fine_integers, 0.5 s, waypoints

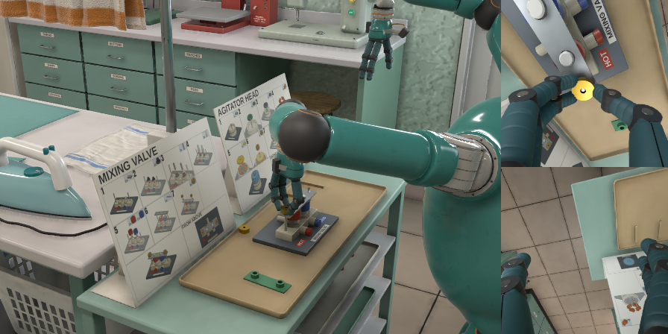R 453 -273 323, 0 0 -100, 0 100 0, 126, tips 0 -75 146, 12 74 147, -12 74 147. L 406 254 105, 3 -2 -100, -92 39 -4, 15, tips 0 17 144, 12 -15 146, -12 -16 146. Base. Camera -342 1385 798, 55 -73 -40, -80 -61 0
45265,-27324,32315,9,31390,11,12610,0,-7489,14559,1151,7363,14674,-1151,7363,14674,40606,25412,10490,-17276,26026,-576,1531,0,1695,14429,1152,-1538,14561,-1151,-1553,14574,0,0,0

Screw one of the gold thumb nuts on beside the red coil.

45340,-27335,32360,8,31389,9,12610,0,-7487,14559,1152,7361,14675,-1151,7361,14675,40606,25412,10690,-19072,24833,-397,1883,0,1991,14443,1152,-1779,14569,-1151,-1761,14590,-23,-62,3
